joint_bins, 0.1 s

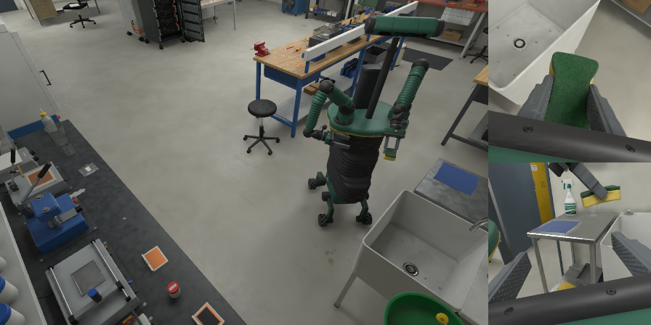R joints 65 41 6 126 48 91 5, 317 -244 194, 35 93 -9, 93 -33 13, 110. L joints -24 4 12 126 128 -14 63, 479 -48 237, 62 -23 -75, -35 -94 0, 44. Torso joints 659. Base. Camera 1701 -953 1328, -73 1 -68, 3 100 -1

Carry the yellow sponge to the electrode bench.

128 128 128 128 128 128 128 255 128 128 128 128 128 128 128 98 128 138 106 125
